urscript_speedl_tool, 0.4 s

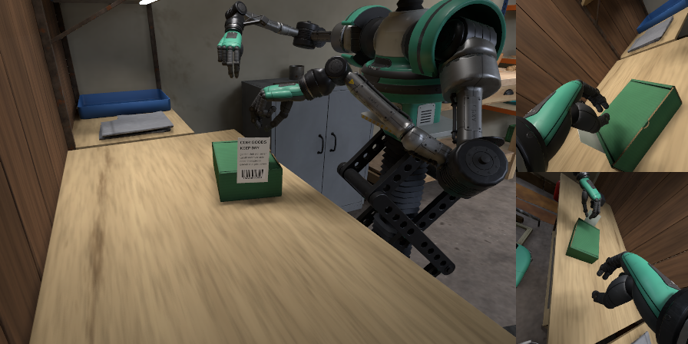R -77 153 1179, -2 100 -6, -12 -7 -99, 32, tips 15 24 125, 23 70 125, 6 70 125, -10 40 66, -21 39 60. L 13 234 829, -39 92 9, 88 40 -24, 7, tips 16 -36 123, 23 -58 124, 7 -58 124, -10 -40 65, -21 -39 59. Base. Camera 1241, 0 40 92, 100 1 0

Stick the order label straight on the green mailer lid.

speedl(in_tool([-0.049, -0.018, -0.038, 0.04, 0.04, -0.24]), a=5) # right
rq_move(171) # right
set_thumb([0.000, 0.000, 0.000]) # right
set_index([0.000, 0.000, 0.000]) # right
set_middle([0.000, 0.000, 0.000]) # right
set_ring([0.000, 0.000, 0.000]) # right
set_little([0.000, 0.000, 0.000]) # right
speedl(in_tool([0.062, -0.070, 0.122, 0.28, -0.13, -0.36]), a=5) # left
rq_move(223) # left
set_thumb([-0.003, 0.019, 0.008]) # left
set_index([0.003, -0.013, 0.005]) # left
set_middle([-0.001, -0.011, 0.005]) # left
set_ring([0.000, 0.000, 0.003]) # left
set_little([0.000, 0.000, 0.006]) # left
set_base([0.000, 0.000, 0.000])
